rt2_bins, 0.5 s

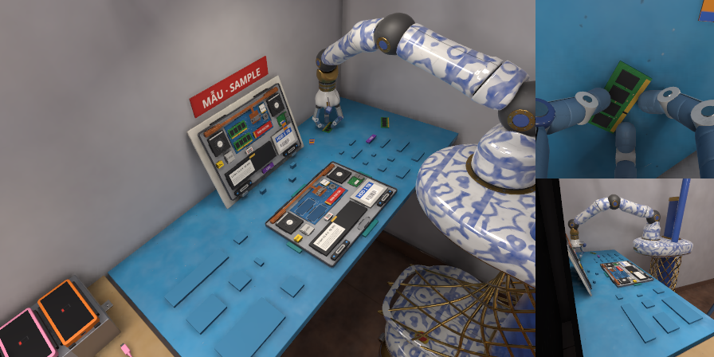R 653 -128 16, 0 0 -100, 99 15 0, 27, tips 0 -22 146, 17 11 145, -18 11 145. Base. Camera 4 794 775, 56 -49 -67, -74 -67 -12

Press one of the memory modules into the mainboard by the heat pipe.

0 123 137 148 128 128 154 233 128 128 128 128 128 128 128 128 128 128 128 128
